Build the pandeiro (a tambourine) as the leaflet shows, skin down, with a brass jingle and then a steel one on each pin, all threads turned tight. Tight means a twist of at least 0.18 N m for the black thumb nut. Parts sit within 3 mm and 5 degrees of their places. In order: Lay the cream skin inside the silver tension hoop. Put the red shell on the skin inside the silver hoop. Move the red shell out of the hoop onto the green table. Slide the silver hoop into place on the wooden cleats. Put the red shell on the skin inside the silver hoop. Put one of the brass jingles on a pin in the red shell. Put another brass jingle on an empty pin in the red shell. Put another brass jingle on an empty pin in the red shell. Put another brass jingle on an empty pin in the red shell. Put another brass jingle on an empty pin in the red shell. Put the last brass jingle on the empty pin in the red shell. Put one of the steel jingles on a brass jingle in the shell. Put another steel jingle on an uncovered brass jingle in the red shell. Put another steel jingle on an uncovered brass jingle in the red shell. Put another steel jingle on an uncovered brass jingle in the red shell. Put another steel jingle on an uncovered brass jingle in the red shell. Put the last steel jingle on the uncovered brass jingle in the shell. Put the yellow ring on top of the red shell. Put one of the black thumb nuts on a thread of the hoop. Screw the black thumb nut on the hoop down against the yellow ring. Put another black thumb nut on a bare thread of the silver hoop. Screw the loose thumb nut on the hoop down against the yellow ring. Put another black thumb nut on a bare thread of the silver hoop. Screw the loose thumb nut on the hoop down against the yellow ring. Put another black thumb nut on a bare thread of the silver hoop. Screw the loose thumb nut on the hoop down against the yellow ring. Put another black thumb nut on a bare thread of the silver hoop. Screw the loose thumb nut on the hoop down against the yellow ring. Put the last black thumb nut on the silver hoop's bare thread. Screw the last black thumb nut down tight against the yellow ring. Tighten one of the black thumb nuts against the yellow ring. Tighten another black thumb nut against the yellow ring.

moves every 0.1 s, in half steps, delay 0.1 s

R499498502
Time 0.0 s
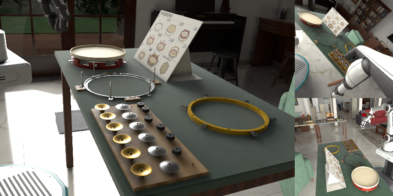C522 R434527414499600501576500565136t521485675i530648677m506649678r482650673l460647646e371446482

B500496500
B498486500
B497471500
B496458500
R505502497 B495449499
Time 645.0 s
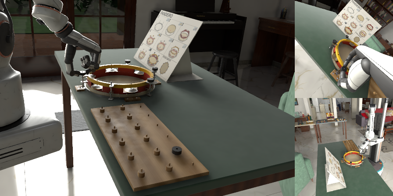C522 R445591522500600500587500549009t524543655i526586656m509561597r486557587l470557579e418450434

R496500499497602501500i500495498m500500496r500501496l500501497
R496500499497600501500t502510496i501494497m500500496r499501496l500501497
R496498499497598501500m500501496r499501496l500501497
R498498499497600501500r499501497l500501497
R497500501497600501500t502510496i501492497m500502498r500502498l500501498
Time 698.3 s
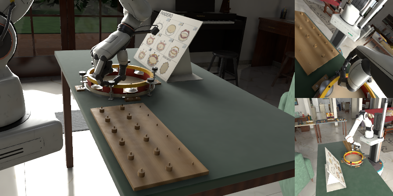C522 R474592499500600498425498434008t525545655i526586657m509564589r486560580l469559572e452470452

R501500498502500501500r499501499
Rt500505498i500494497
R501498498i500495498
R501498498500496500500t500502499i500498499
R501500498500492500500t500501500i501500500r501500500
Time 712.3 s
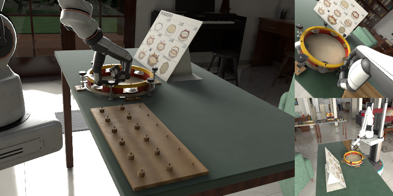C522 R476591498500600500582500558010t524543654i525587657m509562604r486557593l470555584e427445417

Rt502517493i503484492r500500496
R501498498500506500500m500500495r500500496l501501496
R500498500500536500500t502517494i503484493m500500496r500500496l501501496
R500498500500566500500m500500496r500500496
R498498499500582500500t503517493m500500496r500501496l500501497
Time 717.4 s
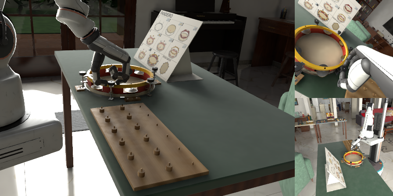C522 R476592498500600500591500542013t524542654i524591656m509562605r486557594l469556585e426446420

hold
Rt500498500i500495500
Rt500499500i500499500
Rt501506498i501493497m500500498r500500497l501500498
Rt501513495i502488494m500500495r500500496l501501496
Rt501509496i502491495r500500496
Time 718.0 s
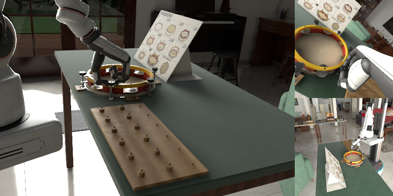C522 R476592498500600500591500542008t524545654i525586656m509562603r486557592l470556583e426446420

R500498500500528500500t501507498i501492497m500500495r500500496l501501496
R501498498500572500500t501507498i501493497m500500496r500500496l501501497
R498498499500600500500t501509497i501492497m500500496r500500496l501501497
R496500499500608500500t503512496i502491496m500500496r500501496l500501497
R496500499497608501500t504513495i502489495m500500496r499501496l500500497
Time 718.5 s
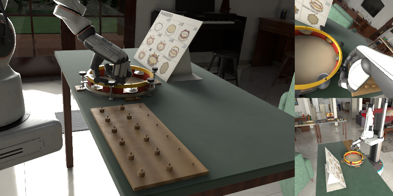C522 R475591498501600501597499477008t522544654i525585656m509562596r486557586l470558577e426450433

R496500499497608501500t505515494i502487494m500500496r499501496l500500497
R496500501497608501500t505517493i502486493m500500496r499501496l500501497
R497500501499606502500t507518492i503484492m500501497l500501497
R501500504499606502500i503485492m500501498r500502498l500501498
R499500502499608504500m500502498
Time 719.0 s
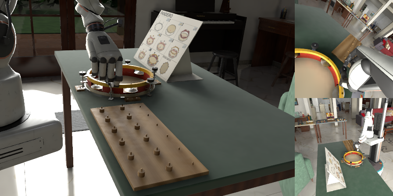C522 R474592498502600499532499405006t520546654i526584656m509563590r486559580l469559573e435463451

R499500502501608504500m500501499r500502499
R501498503501606503500
R501498503501608503500
R501498503501608503500
R503498503501580503500
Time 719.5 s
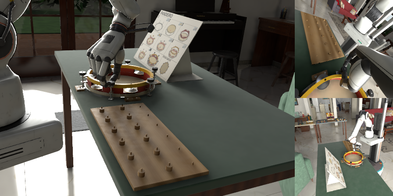C522 R473592499501600498436499423005t519547653i526584655m509564589r486560580l469559572e449470454

R507498498501536503500t510517494r499501499
hold
hold
R501498496500500500500
hold
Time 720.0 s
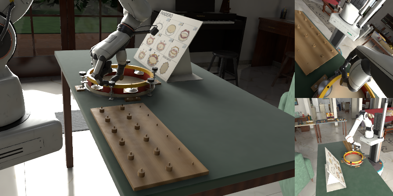C522 R473592500500600498426498433004t519548653i526584655m509564589r485561579l469560572e451470453

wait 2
Rt510516492i502486494
R507500492502500501500t506510496i501491497
R510498487504496501500t501502499i501498499
R514498483504494499500t499499500i500501500
R512500487503492499500t501499500i500501499
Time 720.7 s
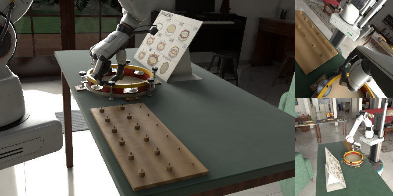C522 R473592499500600499427499431006t518547654i526584656m509564589r485561579l469560572e451469452

R509500490502484501500t503499500i500501500
R506500494502470501500t504499499i500502499
R502498494500450500500t504497500i499504500m500499505r500498503l501498503
R500498494500426500500t505497500i499505500m500499508r500499505l501497505
R500498494500408500500t505497501i499505501m500499508r501496507l501497508
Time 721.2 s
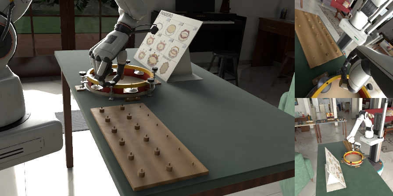C522 R475592498499600500453500412013t521542654i525589656m509563592r485559581l469558574e446469454

R499498496499404497500t505498501i500502501m500500509r500498508l500499505
R499498496499402497500m500499508r500500505
R501498496501402498500t500501500i500499500m500499506r500500506l501500502
R501498496501418498500m500499503r500500503l501500502
R499496497499456497500r500500503l501500502
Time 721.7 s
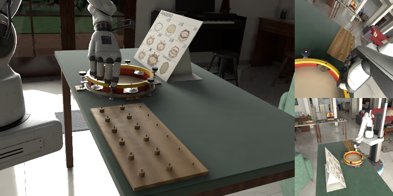C522 R475592498499600500541501409015t526540655i525592657m509562604r486557591l469556581e433460448

R499498497499488497500t499501500m500500501r500500502l500500503
hold
R501498498500500500500
R501498498l501499501
hold
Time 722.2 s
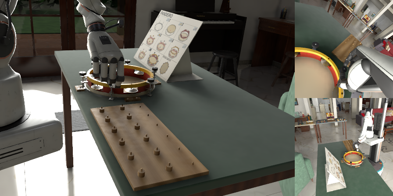C522 R475592498500600499552499414014t525541655i524592656m509561605r486557594l470556585e433460448

hold
Rt500505500i501495500
hold
Rt500499500i501495500
Rt500498499i500495500
Rt500499499i500499500
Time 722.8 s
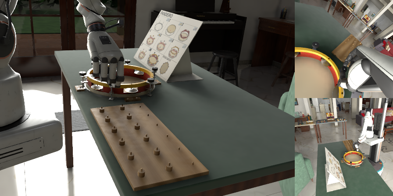C522 R475592498500600499552499414011t524542655i525587657m509561605r486557594l470555585e433460448

Rt501508497i501495497m500500498r500500498l500501498
Rt501515494i502489494m500500495r500500496l501500496
Rt502519493i503485492r500500496l501501496
R501496498500520500500m500500495r500500496l501501496
R498496499500550500500t503518493i503485493m500500495r500500496l501501496
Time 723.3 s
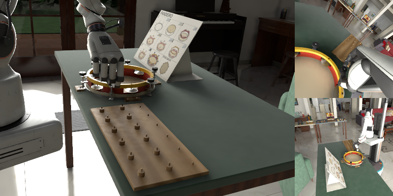C522 R475592498500600499547499412007t523545654i526585656m509562600r486557590l470556580e433461449

R498498499500568500500r500500496
R500498500502572501500m500500496r500501496l500501497
R500498500502572501500i501484492m500500496r500501496l500501497
R498498499502572501500
R498498499501572503500t506514494i501487493m500501496r499501496l500501497
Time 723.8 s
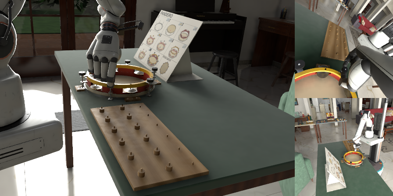C522 R474592498501600499481500402006t521546654i526584656m509562593r486558583l470558575e442468454

R500498500501570503500t507512495i502489495m500501497l500501497
R502498501501552503500t508514494i502487494m500501497r499501497
R500496500502522501500t509516493i502486493m500502498r500502498l500501499
R496496501502506501500t504515494i502485493
R495496503r500502499
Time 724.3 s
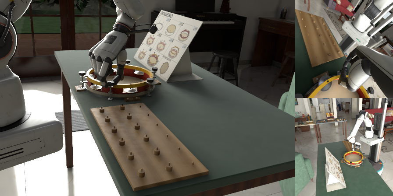C522 R475592498500600500447500415005t525548653i526584655m509564589r486560580l469560572e448469453

Rr499502499
R495498503500520500500
R497498503500552500500
R496498505500552500500
R494496506500526500500
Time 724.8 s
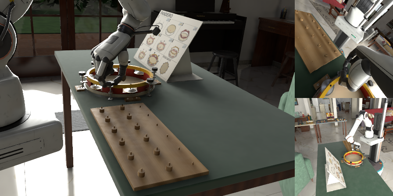C522 R476592497500600499426499432003t526549653i526583655m509564589r485561579l469560572e452470452

R491496508t501513494
hold
Rt499511495
Rt500505498i501494497
R491496510501498498500t500499500i500499500
R491496510501496498500t500499500i500501500
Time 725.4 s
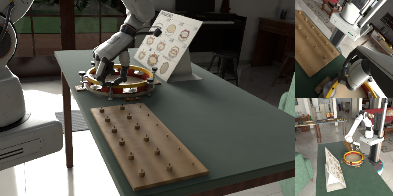C522 R476592497499600499424499435002t528551653i527583655m509564589r485561579l469560572e452469451

R491496510500494500500t500498500i500501500
R491498510500492500500t499498500i499501500
R491498508500490500500t499497500i499502499
R494498505499478497500t496491502i498506499m500498507r500499502l500500503
R497498501499464497500t495491502i498507499m500499508r500497509l501497507
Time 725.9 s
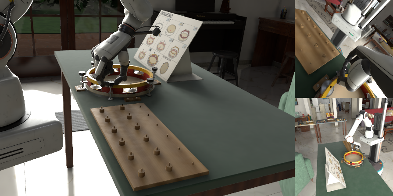C522 R474592499499600500429499429009t528546654i526588656m509564589r485561579l469560572e451470452

R499498497501442498500t495492501i498507501m500499508r500498506l502495507
R500500494500416500500t498499499i499502501m499500508r501496506l501497507
R500498494498402499500t500502499m499499508r501497505l500501504
R499498496499398497500t501502500m500499507l500501504
R499498496499398497500i500499500m500500503r500500503
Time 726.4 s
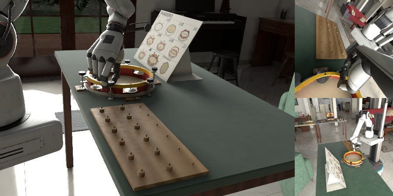C522 R474592499499600500491500400017t524539654i524594656m509562603r486555590l469557582e440466453

R500498494499400497500m500500502r500501502
R499498496499426497500l501499501
R499498497499466497500r499501502
R501498498
hold
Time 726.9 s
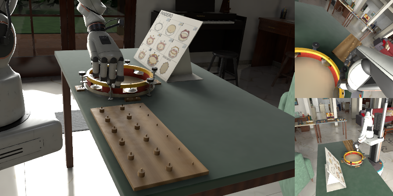C522 R475592498500600499552499414017t524540655i524594656m509562605r486556593l470556584e432460448

hold
hold
Rt500503500i500497500
Rt500504500i501495500
Rt500504500
Rt500503500i501495500
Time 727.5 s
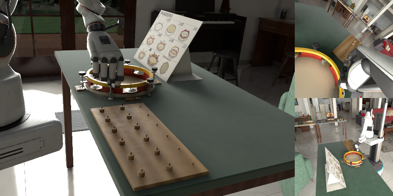C522 R475592498500600499551499414012t524543655i525590656m509562605r486557593l470556584e432460449

Rt500498500i500495500
Ri500495500
Ri500495500
Rt500504498i500497498m500500499
Rt501510497i501493496m500500496r500501497l500501497
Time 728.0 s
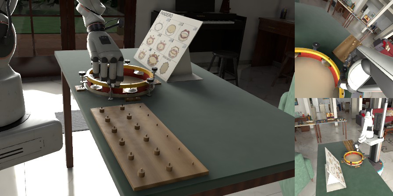C522 R475592498500600499551499414011t524541655i525585657m509561605r486557593l470556584e432460448

Rm500499495r500500496l501500496
R499498497502506501500t501509497i501493497m500500495r500500496l501501496
R499498497502534501500m500500495r500500496l501501496
R498498499500560500500m500500495r500501496
R500498500500570500500i501492497m500500496r500501496l500501497
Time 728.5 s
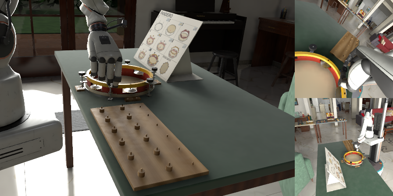C522 R475592498500600499529499404007t524545654i525585656m509561597r486557587l470557579e435463451

R498498499499572502500i502491497m500500496r500501496l500501497
R496498501501572503500t502508497i502489495m500500496r500501496l500501497
R495498503502572501500t503510496i502488494m500500496r500501496l500501497
R495498503500572500500t504512495i502486493m500501497l500501497
R499498504499564502500t504514495i503484493m500502498r500502498
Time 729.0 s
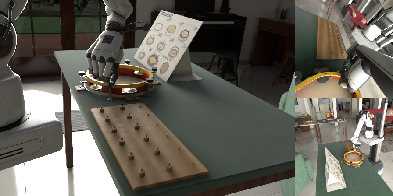C522 R475592498501600499463499407005t524547653i526585656m509562591r486558581l469559574e445469454

R497498503501540503500t503514495i503484492m500502498
R494496505r499502499l500500499
Rm500501499r499502499
hold
R498498499
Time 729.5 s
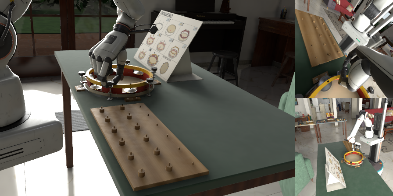C522 R475592498499600499447499415004t524548653i527583655m509564589r486561580l468559572e448470454

hold
hold
hold
R499498497
hold
hold
hold
R499498497
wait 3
Rt504513494
R497498501t502507497i500493497
R492498506t499500500i500499500r501500500l499500500
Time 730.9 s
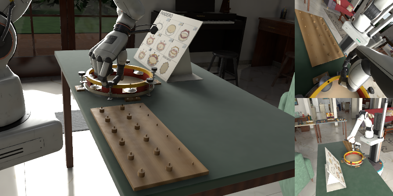C522 R475592498499600499447499415004t524548653i527583655m509564589r485561580l468559572e448470454

R489496507501498498500t499499500i500501500
R491498508502494501500t499498500i500501499
R492498506500492500500t500498500i500501499r499500500l501500500
R495498503500490500500t500497500i500501499
R496498501500482500500t500493501i499506500m500498506r499499502l501500502
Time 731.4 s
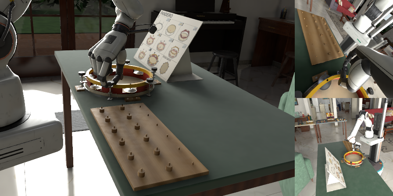C522 R474592498499600499451499413009t524545654i527587656m509564589r486561580l468559572e447469454

R496498501501468498500i498507501m500497510r500497509l502496505
R498498499501452498500t500497501i497507501m500497511r500499507l502497508
R499498496500436500500i498503500m500500509r500499504l501499504
R501498496498428499500i499500500m500501506r500500503l501500502
R501498496499428497500i500498500m500501504l500500502
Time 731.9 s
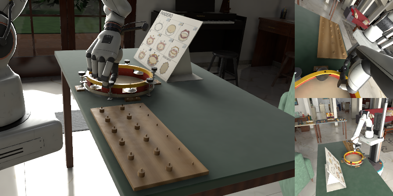C522 R474592499499600500493500400017t524540655i524595656m509561602r486559587l469557579e440466454

R501498496501426498500r500500503
R502498494501426498500i500499500r500500503l500500502
R501496496501444498500m500500501r500500503l501500502
R499496497501474498500l501500502
Rr500499502l501500502
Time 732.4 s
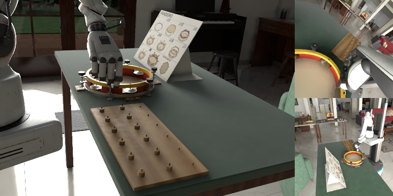C522 R474592498499600500551500414016t524540655i524594656m509562605r486558592l469556582e432460448

Rl501500502
Rr500499501
R501498498500500500500t500504500i500495500
hold
Ri501495500
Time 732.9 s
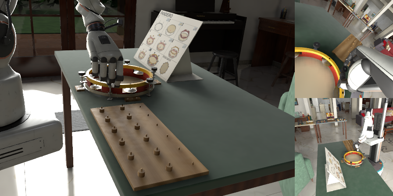C522 R474592498500600500552500414012t524543655i525590657m509561605r486557594l470556584e432460448

Rt501503500i501495500
Rt500502500i500495500
Rt500502500i500500499
Rt500501499i500496498
Rt501508496i502490495m500500496r500500496l500500497
Rt502514493i503483492
Rt502515493i503483492m500500495r500500496l501500496
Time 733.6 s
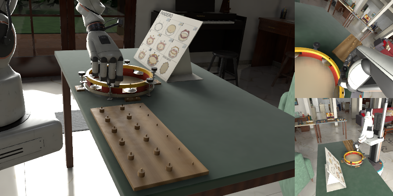C522 R474592498500600500552500414007t524546654i525586656m509562603r486557592l470556583e432460448

R501498498500516500500t502517493i503483492m500500495r500500496l501501496
R498498499500546500500r500500496
R498498499500566500500m500500496r500501496l501501497
R498498499500572500500m500500496r500501496l500501497
R496498501500572500500
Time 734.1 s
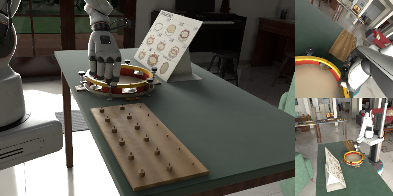C522 R475592498500600499518499402004t523548653i525585656m509562596r486558586l470557577e438465453

R492498500499574502500t504514494m500500496r500501496l500501497
R489498501501562503500m500501496l500501497
R491498503502544501500
R487496507500530500500m500502498r499502498l500501498
R487498507500526500500
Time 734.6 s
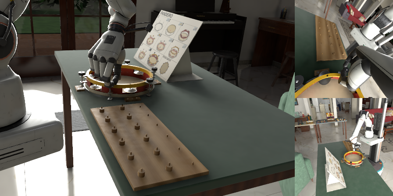C522 R476592498500600499465499406001t525550653i526583655m509563590r486559581l469559573e446469454

R487498507500526500500
R487496508500524500500
R487496508500520500500
hold
hold
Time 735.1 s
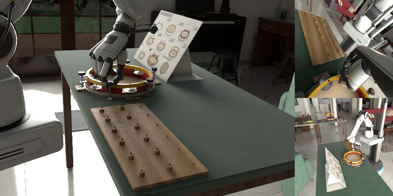C522 R476592498500600500448499415002t524550653i526583655m509564590r486560580l469559572e448470453

R498498499500498500500
hold
R495498503
hold
hold
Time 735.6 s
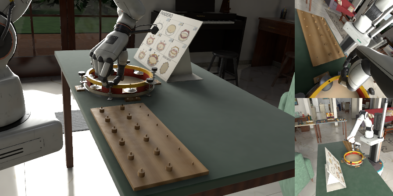C522 R476592497499600500449499414001t525550653i526582655m509564590r486560580l469559572e449469453

R484496510499500497500t500506497i501493497
R478494516t500499500i500499500
R478494516501498498500i500501500
R483496514501494498500t499499500i500500499
R489498509498492499500t499499499i500499498
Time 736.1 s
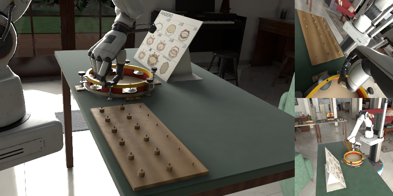C522 R475592499500600500451500413007t526548653i526588656m509564590r486560580l469559572e447469454

R489498507498488499500t499498500i500499499
R492498506501474498500t498492500i499503499m500499506r500499502l501498504
R497498501501460498500t498491502i499504499m500498510r500497509l500498504
R501498498499444497500t499494501m500498511l501497508
R499498496499432497500t500499501i499502500m500500508r500499505l500499505
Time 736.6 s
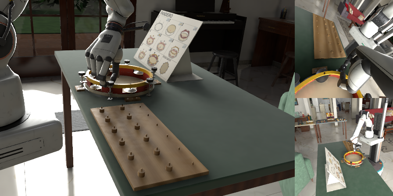C522 R473592500500600500480500402018t524539654i524594656m509562599r486557587l469557577e442468455

R499496496500428500500m500500506r500500503l500500504
R502496494500428500500r500500503l500500502
R502498494499426497500i500499500l501500502
R499498496499432497500r500500503l501500502
R499498497501458498500r500500503l501500502
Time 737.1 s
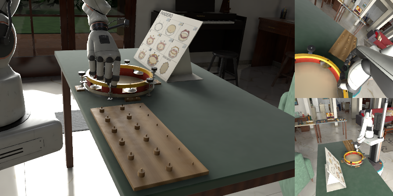C522 R473592499500600500546500411017t524540654i524594656m509562605r486557592l469556582e433461449

R499498497501486498500
Rl500499501
R501498498l500499501
Ri500499501
hold
R501498496
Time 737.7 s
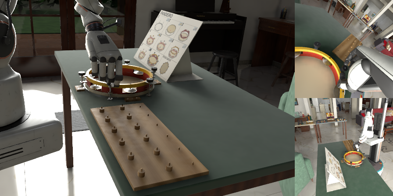C522 R473592499501600500552500414016t524540654i524594657m509562605r486557594l469555584e432460449

R502498494
hold
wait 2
Rt500504500i501494500
hold
Rt500504500i501494500
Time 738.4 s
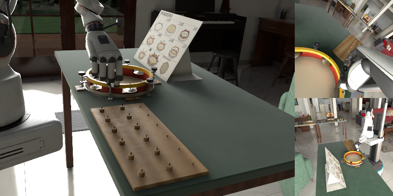C522 R474591499501600500552500414013t524542655i525591657m509562605r486557594l469555584e432460448

Rt500503500i500500499
hold
Rt500502500
Rt500503500
Rt500503500
Rt500503500
Rt500501499i500496499r500500499
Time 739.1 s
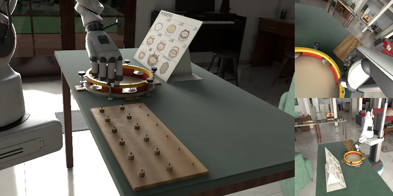C522 R474592499501600500552500414008t524547655i525591657m509562605r486557594l469555584e432460448

Rt501507496i502489496m500500496r500501496l501501497
Rt502514493i503484492m500499495r500500496l501501496
R501498498500516500500t502515493i503483492r500500496
R501496498500546500500t502516493m500500495r500500496l501501496
R500496500500566500500m500500495r500500496
R498496499499572502500t503514494i502486494r500501496l501501497
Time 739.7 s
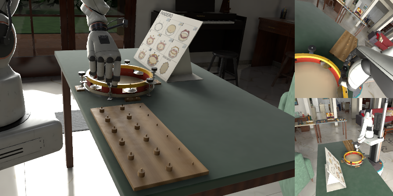C522 R474592499501600500524499403004t524550653i525588656m509561597r486557587l470557578e436464452

R494496498501572503500i503485493m500500496r500501496l500501497
R492498500502572501500t504514494i503484493m500500496r500501496l500501497
R493498502500572500500i502484492m500500496r500501496l500501497
R497498501500572500500m500501497r499501497l500501497
R497498501501556503500
